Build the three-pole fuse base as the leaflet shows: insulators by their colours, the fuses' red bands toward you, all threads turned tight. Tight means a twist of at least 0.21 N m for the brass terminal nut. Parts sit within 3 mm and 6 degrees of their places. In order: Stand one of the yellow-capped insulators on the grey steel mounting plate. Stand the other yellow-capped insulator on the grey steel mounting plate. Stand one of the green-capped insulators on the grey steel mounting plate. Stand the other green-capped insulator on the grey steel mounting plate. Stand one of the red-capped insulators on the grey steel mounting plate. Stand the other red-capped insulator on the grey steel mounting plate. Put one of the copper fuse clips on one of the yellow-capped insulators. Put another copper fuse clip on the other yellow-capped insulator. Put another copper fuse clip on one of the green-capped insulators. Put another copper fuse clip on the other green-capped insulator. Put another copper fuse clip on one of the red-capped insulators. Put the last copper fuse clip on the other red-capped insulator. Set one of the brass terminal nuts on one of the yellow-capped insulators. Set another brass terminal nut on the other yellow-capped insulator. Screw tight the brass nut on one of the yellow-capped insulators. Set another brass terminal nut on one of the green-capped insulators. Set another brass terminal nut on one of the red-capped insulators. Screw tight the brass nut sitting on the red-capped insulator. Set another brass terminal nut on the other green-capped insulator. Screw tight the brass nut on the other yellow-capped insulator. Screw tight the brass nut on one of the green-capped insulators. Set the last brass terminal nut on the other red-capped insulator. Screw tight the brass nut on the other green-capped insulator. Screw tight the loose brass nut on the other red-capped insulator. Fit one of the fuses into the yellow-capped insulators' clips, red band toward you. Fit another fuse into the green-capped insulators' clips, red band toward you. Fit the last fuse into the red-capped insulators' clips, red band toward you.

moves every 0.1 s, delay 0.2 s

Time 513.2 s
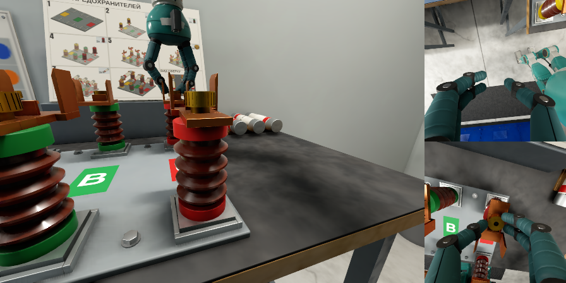C517 R479498348500600500579500562023t500479645i512519646m488520647e551447329 L392474218500600500599500511029t500524646i512478646m488477647e388446150

R500500500500500500500t500510496i500492497m500492497
R500500500500502500500t500519491i500484494m500485494
R500500500500502500500t500527487i500479492m500479491
R500499500500504500500t500523489i500483493m500482492
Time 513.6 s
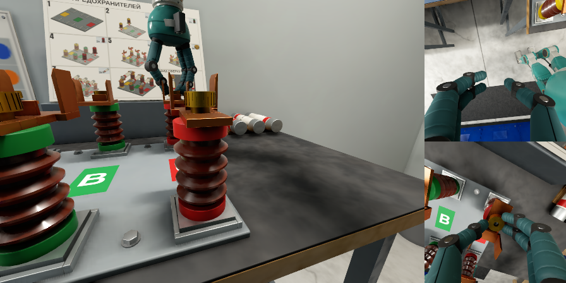C517 R479499348499600500571500571020t500481645i512518646m488518646e552448329 L392474218500600500599500511029t500524646i512478646m488477647e388446150

R500499500500514500500t500524488i500482493m500481492
R500499501500525500500t500526487i500480492m500478491
R500499500500529500500t500528485i500479491m500477490
R500500500500527500500i500482492m500475489
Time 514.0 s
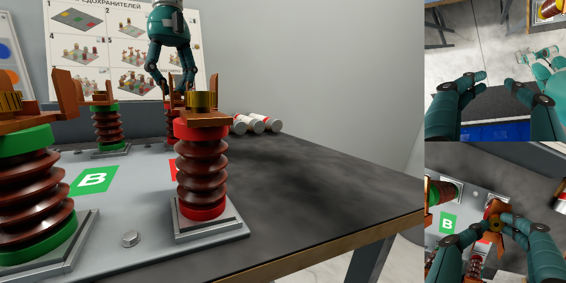C517 R479499348500600500580500560017t500482644i512516645m488517646e551447329 L392474218500600500599500511029t500524646i512478646m488477647e388446150

R500500500500521500500t500524488i500492497m500475489
R501502500500516500500t500523488i500497500m500469485
R501503499500511500500i500493497m500473488
R501503499500508499500t500520490i500491496m500470487
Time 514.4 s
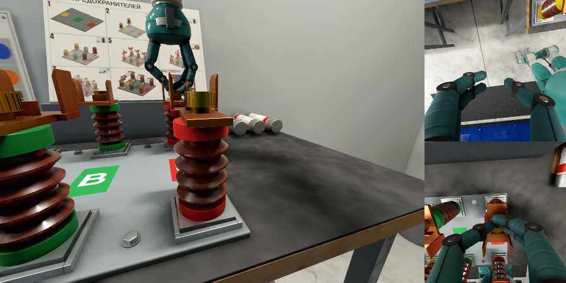C517 R479498348499600501596500528004t500491641i512503641m488521648e551447329 L392474218500600500599500511029t500524646i512478646m488477647e388446150

R501504499499506499500
R501504499499504499500
Rt500521489i500492496
R501504499500501499500
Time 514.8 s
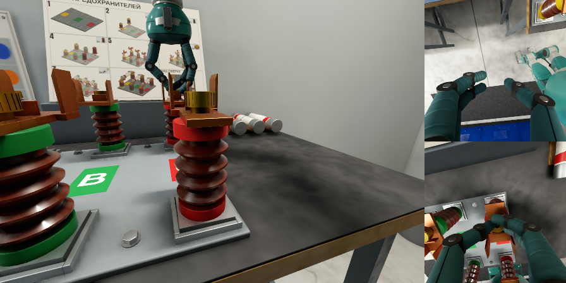C517 R479498348499600500599501517003t500491641i512501641m488521648e551446329 L392474218500600500599500511029t500524646i512478646m488477647e388446150

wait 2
Rt500518490i500494496m500472488
R501503500t500506497i500505501m500483494
Rt500491503i500517505m500497498
R500503499t500486504i500521506m500502499
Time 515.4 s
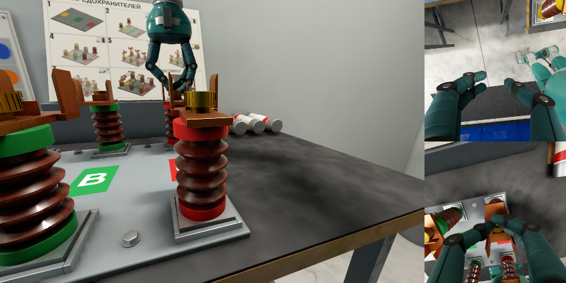C517 R479498348499600501599501516003t500491642i512501641m488521648e551446329 L392474218500600500599500511029t500524646i512478646m488477647e388446150

Rt500484504i500523506
Rt500483504i500517503m500502499 L499500500
Rt500492502i500507501
Rt500499500i500500499
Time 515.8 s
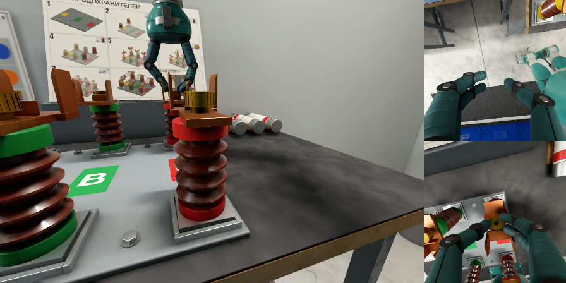C517 R479498348500600500599500515022t500481645i512518646m488522647e551446329 L392474218500600500599500511029t500524646i512478646m488477647e388446150

Rt500503499
Ri500497499
R500499500i500498500
R500492500
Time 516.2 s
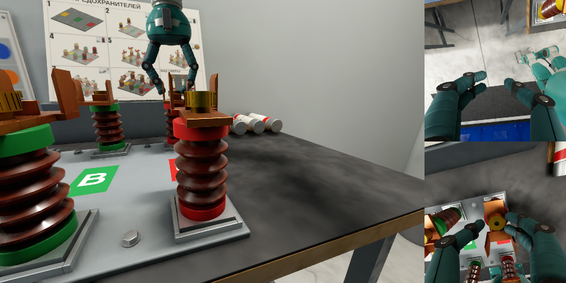C517 R479498348500600500599500516032t500474646i512524647m488523646e551446329 L392474218500600500599500511029t500524646i512478646m488477647e388446150

R502484502t500495500i500505500m500505500
R510482508t500490500i500510500m500510500e508490497
R520485516501499501500i500510500e515490498
R533496527502498501500
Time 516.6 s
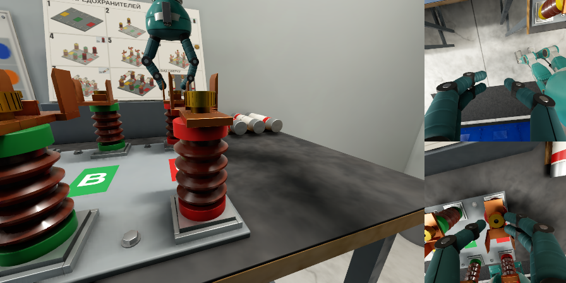C517 R480495348500600500599500516031t500475645i512523646m488523646e551445329 L392474218500600500599500511029t500524646i512478646m488477647e388446150

R542508536503498500500
R546515540503498500500
R547518540503498501500
R547519539503498501500
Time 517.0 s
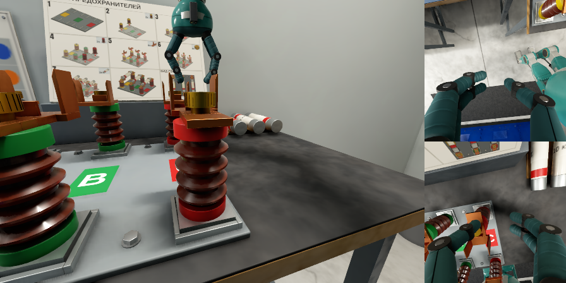C517 R493493359499600503598500518049t500466645i512532646m488532646e561444328 L392474218500600500599500511029t500524646i512478646m488477647e388446150

R546519539504497501500
R546519539504497500500
R547519539504498500500
R546520539504498501500
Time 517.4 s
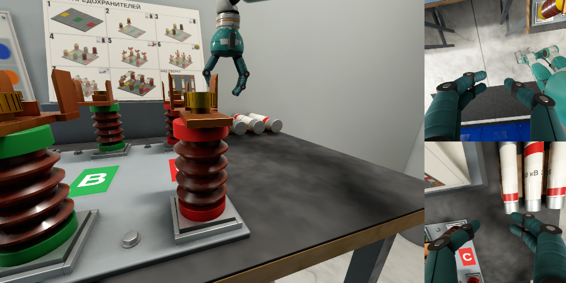C517 R513501377497600508598501522050t500466645i512533646m488533646e574449327 L392474218500600500599500511029t500524646i512478646m488477647e388446150

R546520539504498501500
R545519538503498500500
R540517534503498500500
R530513526 L500500500
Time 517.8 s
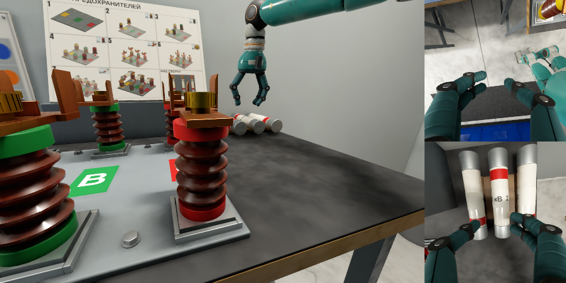C517 R533509394496599513597501525050t500466645i512533646m488533646e580454327 L392474218500600500599500511029t500524646i512478646m488477647e388446150

R520508516501499500500
R509504508
hold
hold
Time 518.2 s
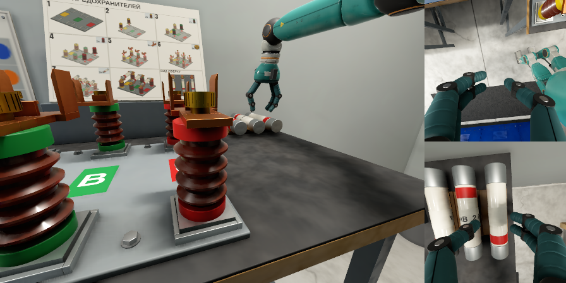C517 R547515406495599516596501527050t500466645i512533646m488533646e578458328 L392474218500600500599500511029t500524646i512478646m488477647e388446150

hold
R499511501501500500500
R498522501e501505500
R498525501
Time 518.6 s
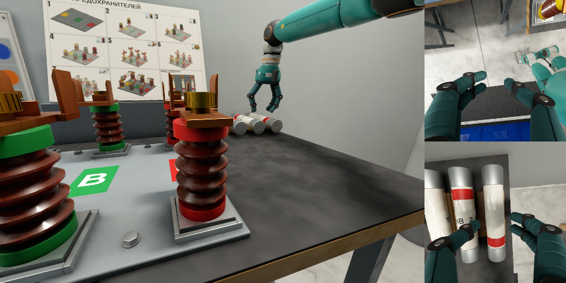C517 R548515407495599516596500527050t500466645i512533646m488533646e577459328 L392474218500600500599500511029t500524646i512478646m488477647e388446150

R499519501t500504500i500496500m500496500
R500511500t500505500i500495500
R500504500m500496500
Rt500505500i500495500m500496500
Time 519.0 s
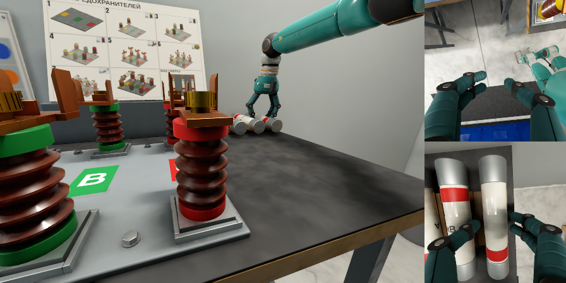C517 R547525407495598517596500527049t500466645i512533646m488532646e577461328 L392474218500600500599500511029t500524646i512478646m488477647e388446150

Rt500505500i500495500m500496500
Rt500505499i500496499
Rt500517495i500487497m500488497
Rt500528489i500479493m500479494
Rt500531486i500476491m500476492
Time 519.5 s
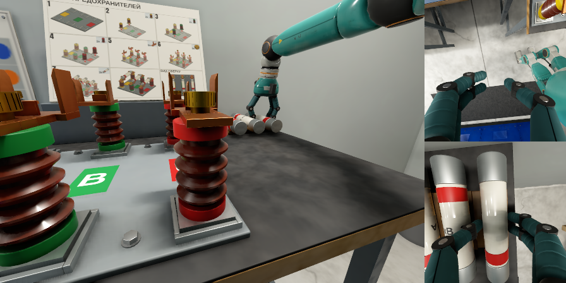C517 R547526407495598517596500527040t500471646i512528647m488529647e577462328 L392474218500600500599500511029t500524646i512478646m488477647e388446150

R500498500t500532486i500474491m500475492
R500490500
R499480499
R494469493
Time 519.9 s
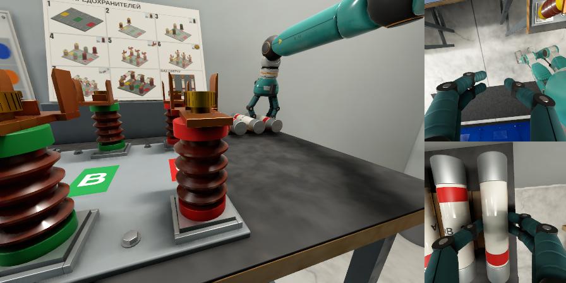C517 R547526407495598517596500527037t500473645i512527646m488528646e577462328 L392474218500600500599500511029t500524646i512478646m488477647e388446150

R487464486500501500500
R479462479
R472464473500502500500
R468466468500503500500
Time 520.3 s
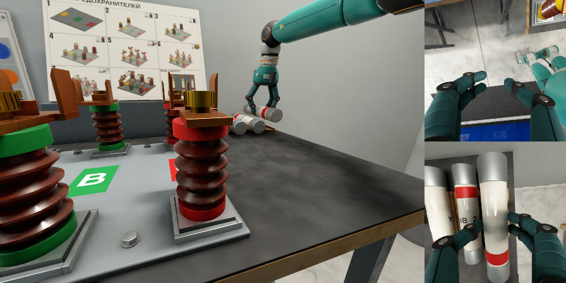C517 R545515404495598517596500526037t500473645i512527646m488528646e579457327 L392474218500600500599500511029t500524646i512478646m488477647e388446150

R465467464500503501500
R461469461500503501500
R458470458500503501500
R455473456500503501500e489485500
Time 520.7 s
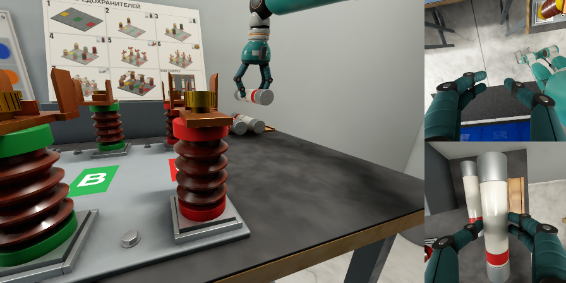C517 R531500391495598517597500523037t500473645i512527646m488528646e583449325 L392474218500600500599500511029t500524646i512478646m488477647e388446150

R455475455500503501500e483485502
R452478455e479489503
R451481455e473489504
R450485456499498500500e467489504
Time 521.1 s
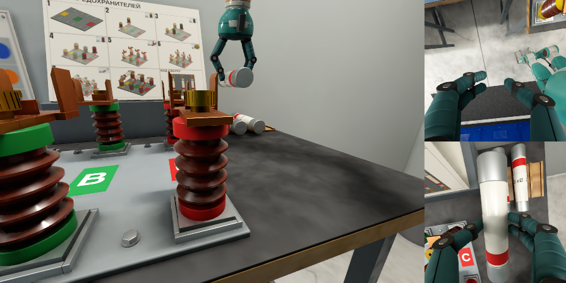C517 R512489372495598518598501519037t500473645i512527646m488528646e579443325 L392474218500600500599500511029t500524646i512478646m488477647e388446150

R449487457499497500500e464490503
R448491457500496499500e459492502
R448492457500496500500e456490499
R448495456500497500500
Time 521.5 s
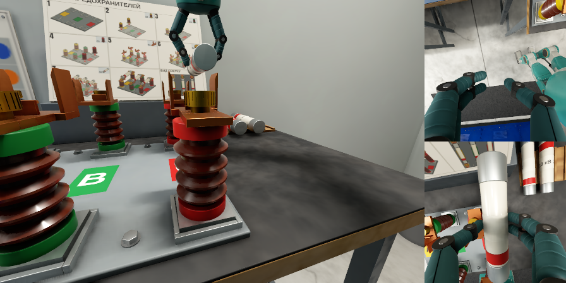C517 R490483352495598517598501520037t500473645i512527646m488528646e565439326 L392474218500600500599500511029t500524646i512478646m488477647e388446150

R448496455500497500500
R449496455
R449497455500498500500
R450499456500498500500
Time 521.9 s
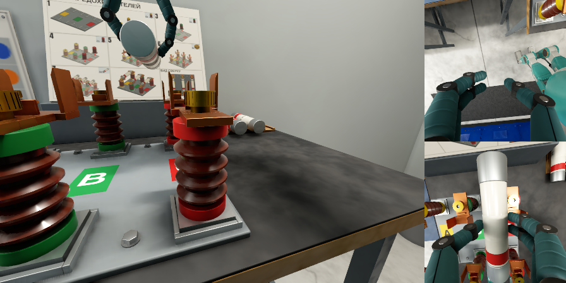C517 R468481333495598517597500526037t500473645i512527646m488528646e544435325 L392474218500600500599500511029t500524646i512478646m488477647e388446150

R450501455500498500500
R451502456500498500500
R454502459t500530487m500474491
R465502469500499501500
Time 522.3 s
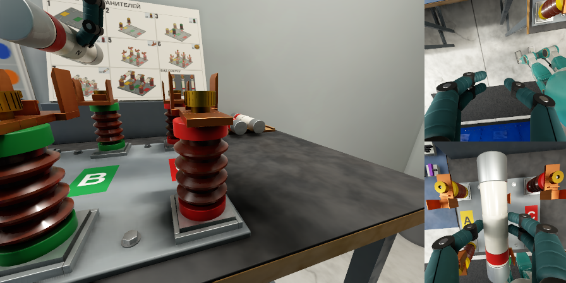C517 R446481313496598517596500528037t500473645i512527646m488528646e521434317 L392474218500600500599500511029t500524646i512478646m488477647e388446150

R478501480500499501500
R491499491
hold
hold
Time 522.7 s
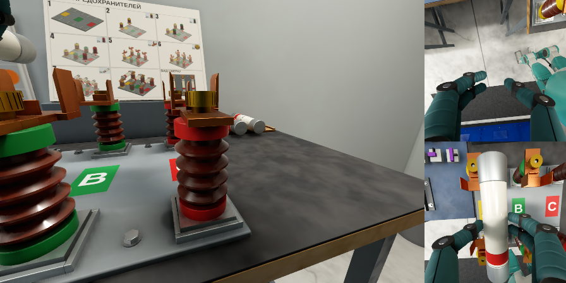C517 R430482299495598517595500530037t500473645i512527646m488527646e505435306 L392474218500600500599500511029t500524646i512478646m488477647e388446150

hold
R488502497501500500500
R477505494502499501500
R478509493
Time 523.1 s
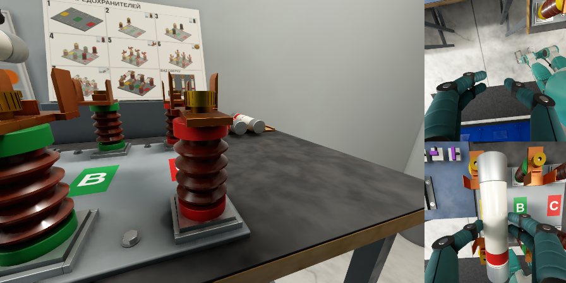C517 R429482299495598517595500530037t500473645i512527646m488527646e504435306 L392474218500600500599500511029t500524646i512478646m488477647e388446150

R485512496502500501500
R493517498502500501500
R499519499503500501500
R500517500
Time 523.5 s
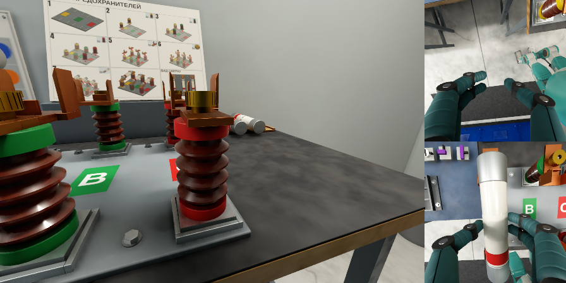C517 R421487297494598519595500530037t500473645i512527646m488527646e497437300 L392474218500600500599500511029t500524646i512478646m488477647e388446150

R500512499
R501505497
R502501497499500500500
R501500499497500500500
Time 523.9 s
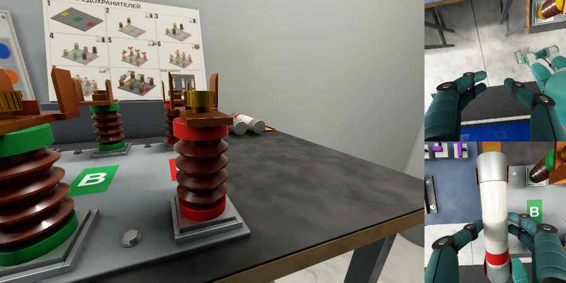C517 R420495296493597522595500530037t500473645i512527646m488527646e497441301 L392474218500600500599500511029t500524646i512478646m488477647e388446150

R500502500496500499500
R500503502496500498500
R500503502496500498500
R500501502
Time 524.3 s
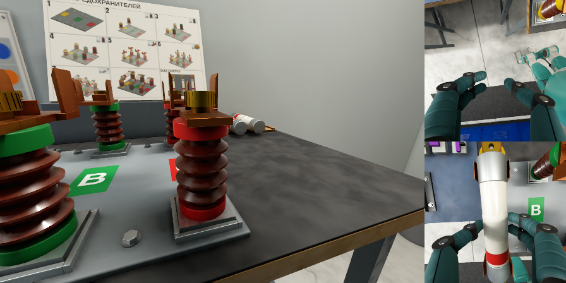C517 R420496296494598518595501530037t500473645i512527646m488527646e497442302 L392474218500600500599500511029t500524646i512478646m488477647e388446150

R500500501
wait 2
R500501500t500516495i500487496m500487496
R500500500t500500501i500499500m500499500
Rt500498500i500501500m500501500
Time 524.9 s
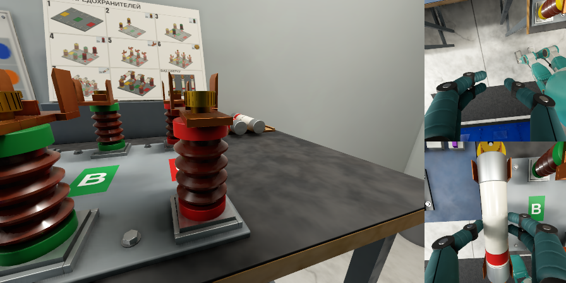C517 R420497296495599515595500530037t500473645i512527646m488527646e496443301 L392474218500600500599500511029t500524646i512478646m488477647e388446150

R500498500t500498500i500503500m500503500
R500490500t500497499i500504500m500504500
R501480500
R505474504m500502500
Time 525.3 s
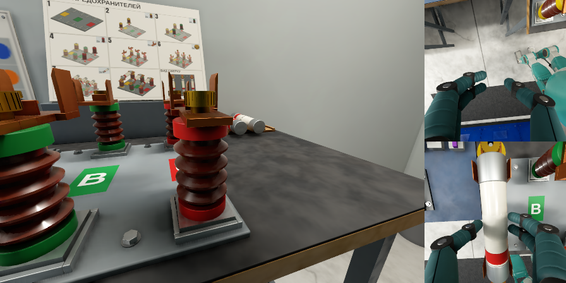C517 R420496296495599515595500530042t500470645i512529647m488530646e496443301 L392474218500600500599500511029t500524646i512478646m488477647e388446150

R512475511t500498500i500502500
R525482525502499500500m500501500e525486519
R538490538504498501500t500498501e540488531
R546497545504497501500
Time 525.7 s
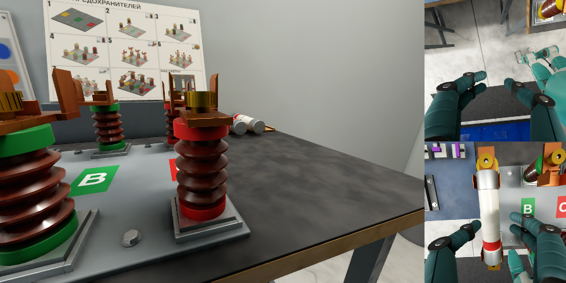C517 R424486300495599515595500531047t500468645i512532646m488532646e499438302 L392474218500600500599500511029t500524646i512478646m488477647e388446150

R549502548504497500500
R549503549504497500500
R549504548504497499500
R549505548504498499500
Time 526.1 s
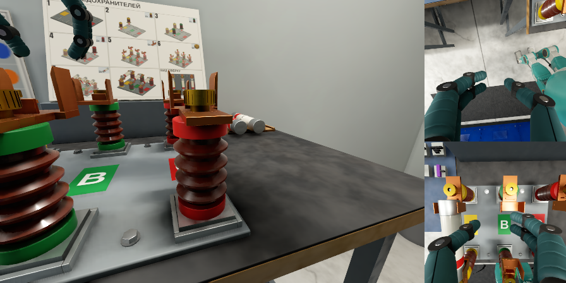C517 R444485320493597522594499535050t500466646i512533646m488533646e519435316 L392474218500600500599500511029t500524646i512478646m488477647e388446150

R549507548504498500500
R549511547504499501500
R549513545504501501500e550507507
R550516545504503501500
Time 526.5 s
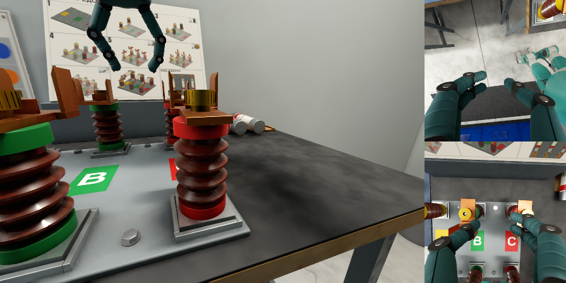C517 R465488341492596527592497538050t500466646i512533646m488533646e542438325 L392474218500600500599500511029t500524646i512478646m488477647e388446150

R549517544504503502500
R550520544504503502500
R549519543504503502500
R549520544504503502500
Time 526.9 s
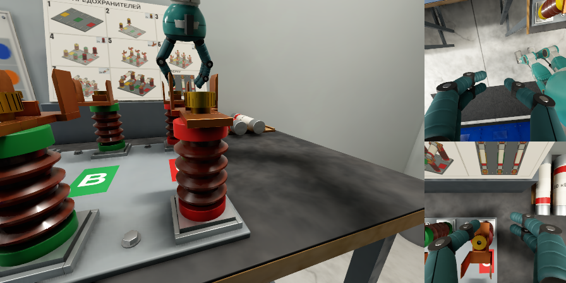C517 R487495361490594533594498534050t500466646i512533646m488533646e564443328 L392474218500600500599500511029t500524646i512478646m488477647e388446150

R548521544504502502500e532509493
R549522544504502501500e529508492
R548522543504502502500e524509493
R547522542504502502500
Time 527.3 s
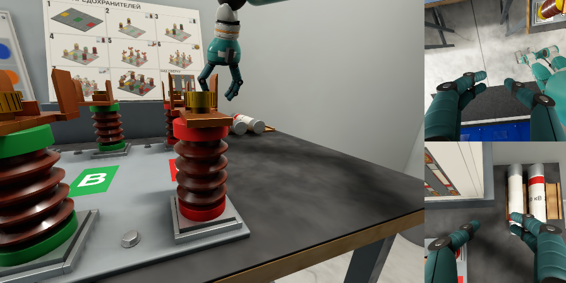C517 R508504381489591539595499531050t500466646i512533646m488533646e580448325 L392474218500600500599500511029t500524646i512478646m488477647e388446150

R545521539503502502500
R534516530503502501500
R521511519
R510505509
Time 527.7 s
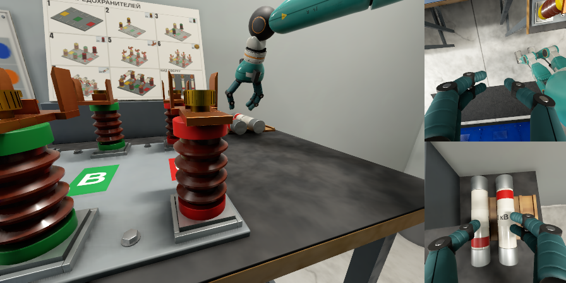C517 R528513399487589544596500528050t500466646i512533646m488533646e589452323 L392474218500600500599500511029t500524646i512478646m488477647e388446150

R503501503
hold
hold
hold
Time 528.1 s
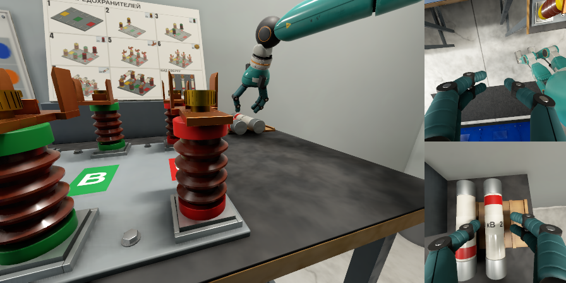C517 R532515402488589545596500527050t500466646i512533646m488533646e590454323 L392474218500600500599500511029t500524646i512478646m488477647e388446150

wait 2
R499500499500500501500
hold
R500500500
hold
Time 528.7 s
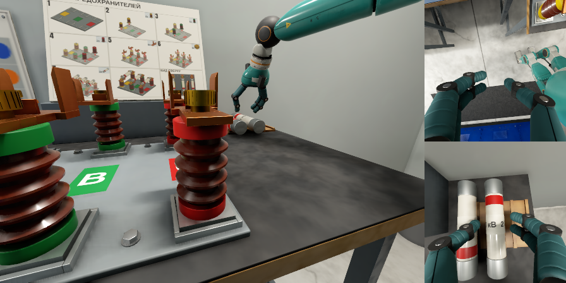C517 R532515402487588545596500527050t500466646i512533646m488533646e590454322 L392474218500600500599500511029t500524646i512478646m488477647e388446150

hold
R500512499
R500524499501500499500
R500526499
R499520500t500505500i500496500m500496500
R499511500i500495500m500495500
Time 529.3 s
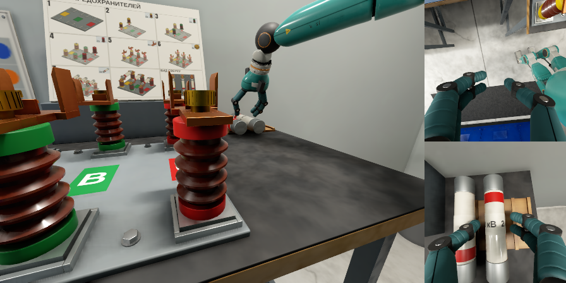C517 R532520402488588545596500527050t500466646i512533646m488533646e590456323 L392474218500600500599500511029t500524646i512478646m488477647e388446150

R500505500t500505500
Rt500506500i500495500m500495500
Rt500501500i500495500m500500501
Rt500506498i500496499m500496499
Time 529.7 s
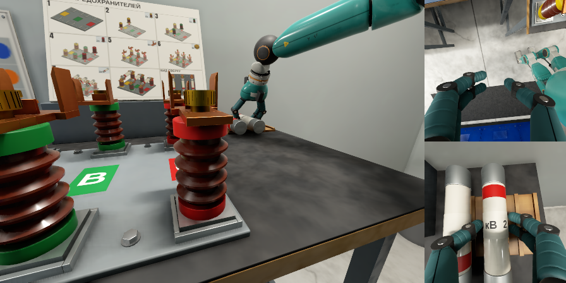C517 R532526402488588546596499527042t500470646i512529646m488529646e590458323 L392474218500600500599500511029t500524646i512478646m488477647e388446150

Rt500518494i500487497m500487497
Rt500529488i500479493m500478493
Rt500532486i500476492m500475492
Rt500532486i500475491m500474491
hold
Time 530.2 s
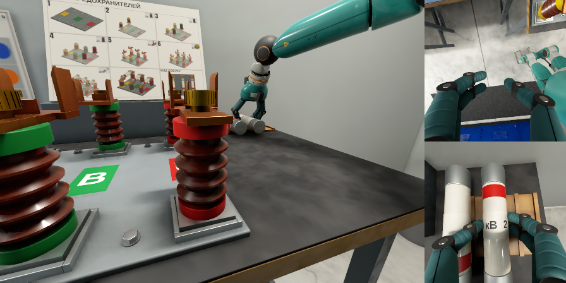C517 R532526402488588546596499527037t500473645i512527646m488528646e590458323 L392474218500600500599500511029t500524646i512478646m488477647e388446150

R501499500t500531487
R502499500
hold
hold
hold
